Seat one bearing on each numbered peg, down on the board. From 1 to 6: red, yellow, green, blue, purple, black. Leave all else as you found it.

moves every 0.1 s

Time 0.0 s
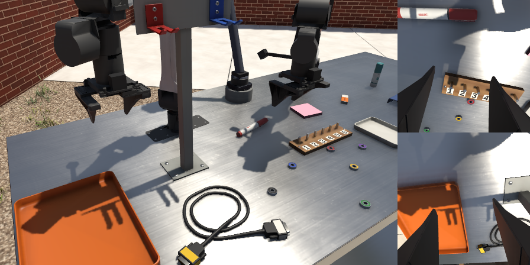C532 R452582396499600498582502557075 L565596444501600503582498557075

R500500500500500500467
R500499506498500500500 L507500501499501500500
R501496516495500499500 L519499502496504499500
R506494529491500499500 L533499506495506499500
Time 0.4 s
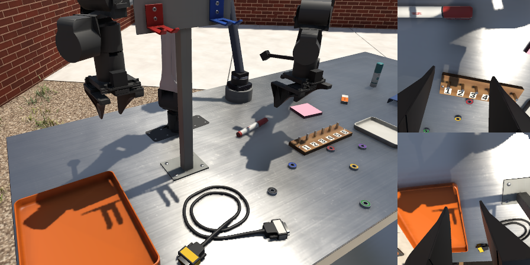C532 R452582400499600494582504557042 L569597445502600502584498554075

R512492540487500499500 L546499509494507499467
R524493542485500499500 L553500510493508499500
R535496540484501498500 L556501511493509498500
R545499532484500496500 L557503512493510497500
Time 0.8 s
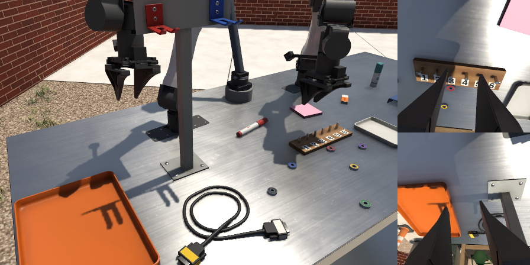C532 R461579414500597474582515555042 L587598449503600494589500545042

R551500525485500494500 L557504513494510497500
R552498517486499493500 L556505514494510498500
R551495512488498492500 L554504513494510499500
R547492510490498491500 L553504513493510500500
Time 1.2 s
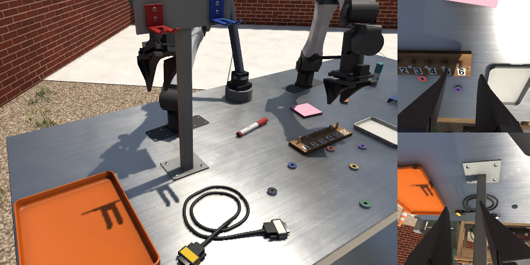C532 R479576419508590457583518552042 L608601454505599487594500534042

R544488511491497489500 L551504512493510500500
R540489514494496488500 L544503511494509499500
R536491516498496488500 L534502508495507499500
R534494517501495490500 L523501506496505499500
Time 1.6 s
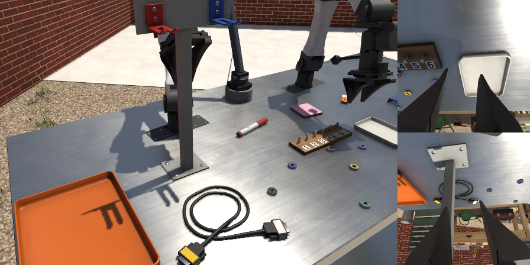C532 R493574425524586454582507556042 L623603457504598480597501524042

R534496515503495491500 L515501504
R535500512504496493500 L508500502
R539505509506497495500
R547507505507497498500
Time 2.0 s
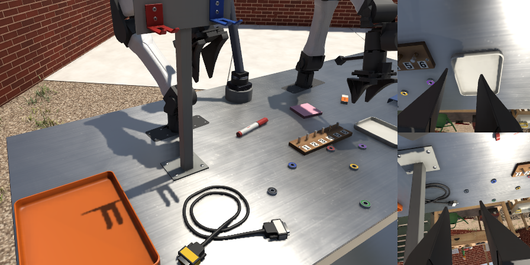C532 R507574430535586463578496563042 L626603458505598479597500523042

R554509501508498501500
R559511497507499503500
R560512494505500503500
R561511492504501503500
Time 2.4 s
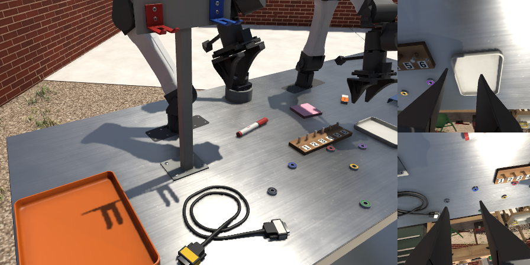C532 R528579430531591471577494563042 L626603458505598479597500523042

R561511491504500503500
R561514490503500504500
R560515489502500503500
R560517488502500503500
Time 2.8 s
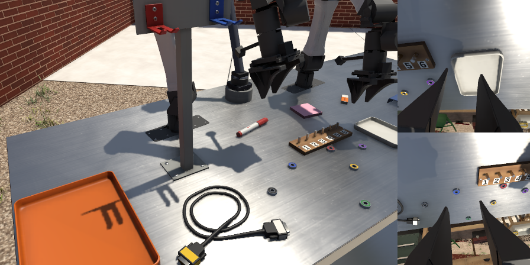C532 R549584427526593475577496563042 L626603458505598479597500523042

R559519487501500503500
R558523487501500503500
R557526488501500503500
R555530489501500503500
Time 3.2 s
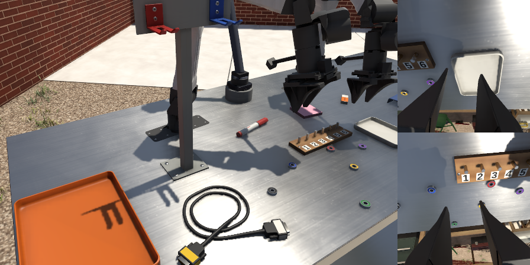C532 R570593423521595477578498563042 L626603458505598479597500523042

R552534490501500503500
R548538491501500503500
R545543491501500504500
R536541493
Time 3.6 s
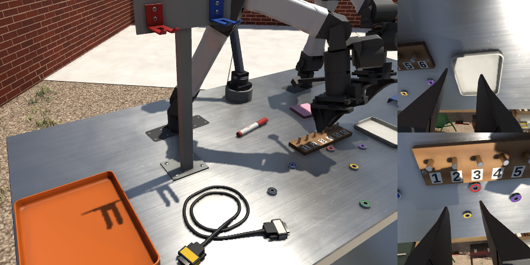C532 R586607420516596479577501563042 L626603458505598479597500523042

R526534496501501503500
R517524498
R514516499500500501500
R508511500
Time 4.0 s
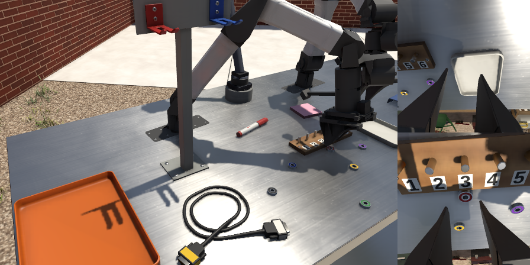C532 R591615419514597479578502563042 L626603458505598479597500523042

hold
hold
R504505500500500500496
R502511500501499501500
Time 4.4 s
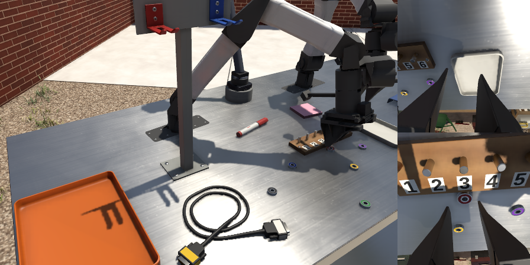C532 R591616419513597480578502563038 L626603458505598479597500523042

R500518501
R500519501501498501500
R499518500502499502500
R499515501
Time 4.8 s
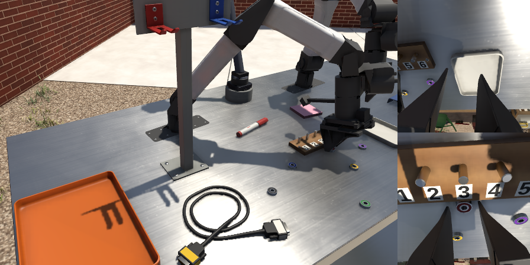C532 R592620419513597481577502563038 L626603458505598479597500523042

R499513501502499501500
hold
R499511500501499501462
hold
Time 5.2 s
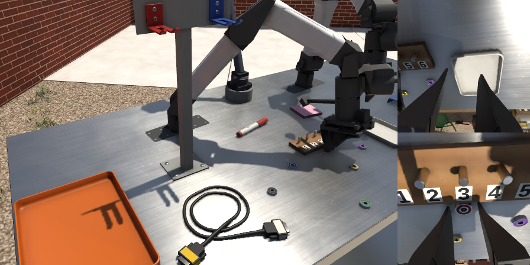C532 R592620419514597481577502564025 L626603458505598479597500523042

hold
hold
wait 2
R500494500500499500500
R501479500500497498500
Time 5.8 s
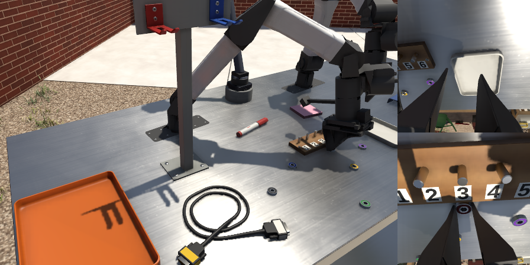C532 R592619419514597481576502565021 L626603458505598479597500523042

R497469501499492497500
R492462504498487495500
R484462503497484492500
R474469504496483491500
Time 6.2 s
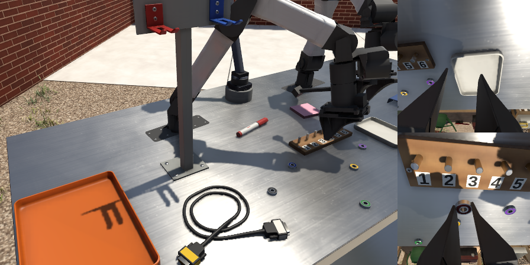C532 R587609419521596482565500576021 L626603458505598479597500523042

R467482508496481492500
R464493509497480494500
R466500509497480495500
R472501506497481495500
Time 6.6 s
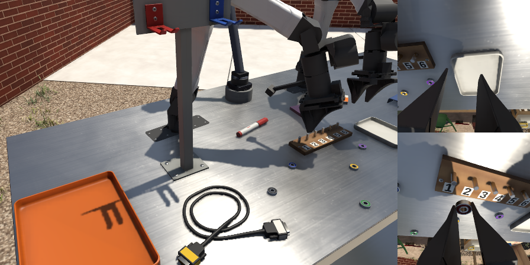C532 R575607422532593485544500590021 L626603458505598479597500523042

R480501504497483495500
R487500502498486495500
R492501501499491496500
R495502501
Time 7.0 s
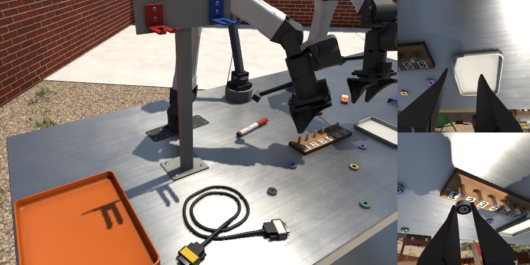C532 R570608423538592488529500596021 L626603458505598479597500523042

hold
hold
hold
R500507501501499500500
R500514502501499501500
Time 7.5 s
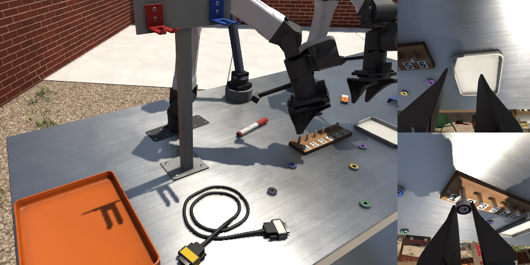C532 R570609423538592489529500596021 L626603458505598479597500523042

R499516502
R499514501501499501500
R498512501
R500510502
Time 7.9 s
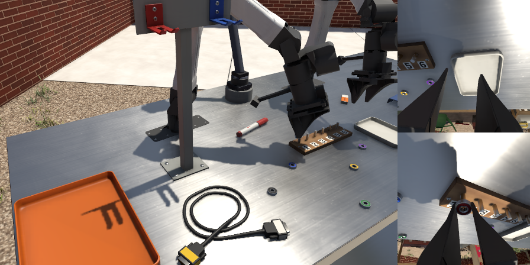C532 R570613424538592489529500596021 L626603458505598479597500523042

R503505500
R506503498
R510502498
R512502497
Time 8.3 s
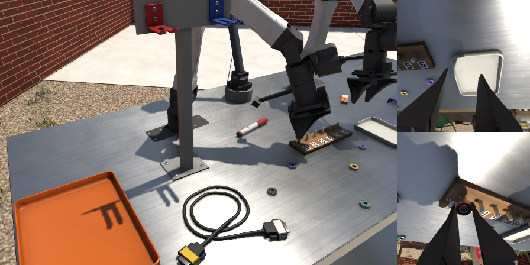C532 R571613423536593489529500596021 L626603458505598479597500523042

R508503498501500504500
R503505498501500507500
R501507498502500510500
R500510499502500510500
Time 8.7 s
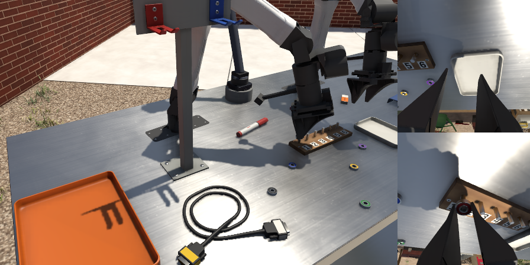C532 R571613424528596491528500596021 L626603458505598479597500523042

R499510499501500508500
hold
hold
R500508499501500507500
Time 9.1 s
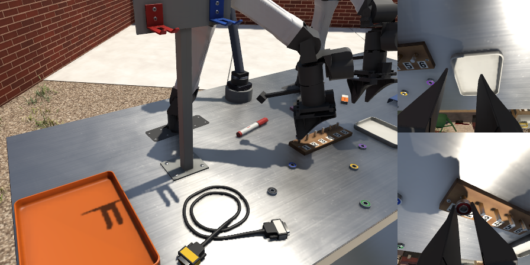C532 R571613424524597493528500596021 L626603458505598479597500523042

R500507500502500511500
R500505500503499514500
R500504501503499513500
R499506501502499511500
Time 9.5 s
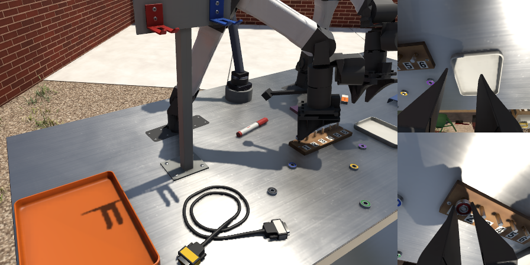C532 R571614424510599496528501596021 L626603458505598479597500523042

R499507500501500508500
R500506500501500505500
hold
R500502501500499502500
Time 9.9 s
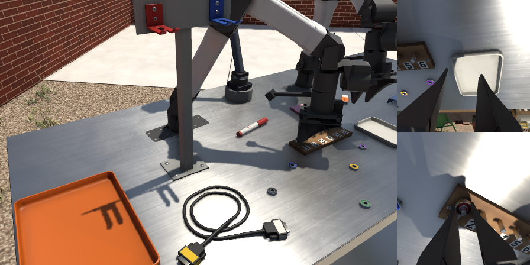C532 R571616424504600498528501596021 L626603458505598479597500523042

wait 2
R500502500
R500504500
R499507501501500502500
R498510501
R498511502501500501500
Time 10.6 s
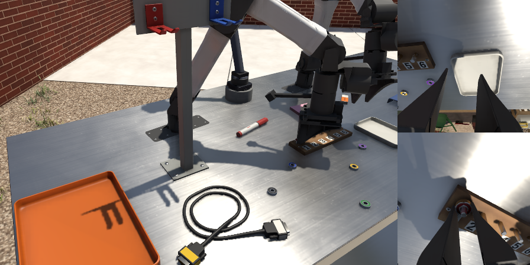C532 R571617423503600498528501596021 L626603458505598479597500523042

R497512502501500501500
hold
hold
R497511502501500501510
R497511502501500501508
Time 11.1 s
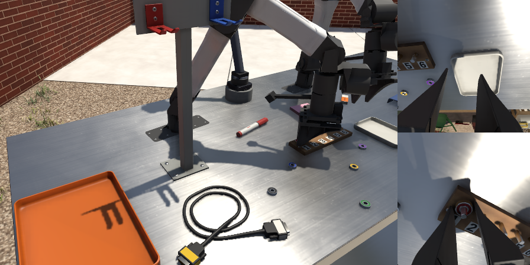C532 R571617423504600498528501596031 L626603458505598479597500523042

hold
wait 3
R500493500501500500500
R505477496500500498500
R514471489
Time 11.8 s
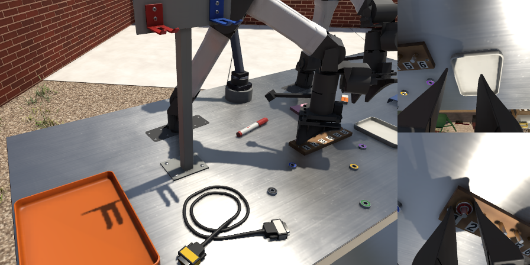C532 R570615423503600498528501596029 L626603458505598479597500523042

R526474480499502496513
R534485471499504495500
R536497466499505494500
R536505464499506494500
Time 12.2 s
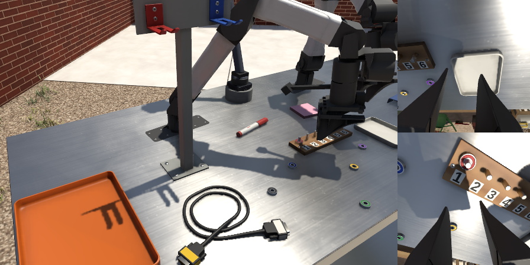C532 R582607414510599496532501595042 L626603458505598479597500523042

R536509465499506494500
R535514467498506494500
R533517470498506493500
R523514477497506493500
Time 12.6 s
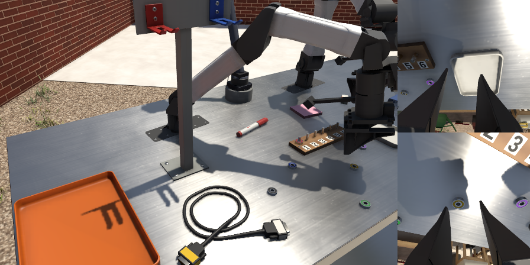C532 R595611403518598492538500592042 L626603458505598479597500523042

R515509483497505493500
R509513488
R504519492500501500500
R501517495
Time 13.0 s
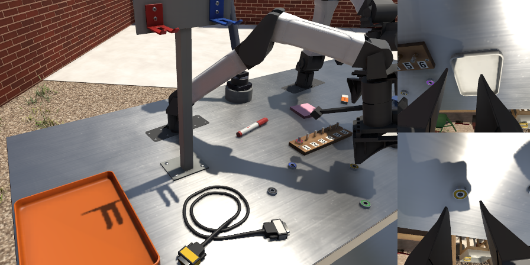C532 R600614399524596489542500591042 L626603458505598479597500523042

hold
R501507497500500500500
R501505497
R500505497500500500496
